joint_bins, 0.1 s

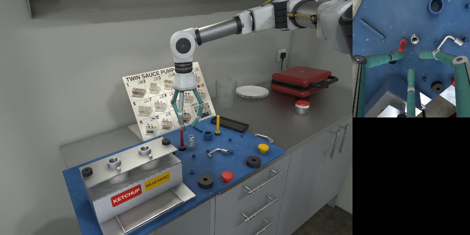R joints 58 98 -70 99 -88 78 50, 353 -549 130, 0 1 -100, -66 75 1, 36, tips 0 -25 200, 21 12 200, -21 12 199. Torso joints 498. Base. Camera 381 203 525, 1 -90 -43, -100 2 -6

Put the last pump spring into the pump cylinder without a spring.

128 128 122 126 128 123 126 52 128 128 128 128 128 128 128 128 128 128 128 128 128
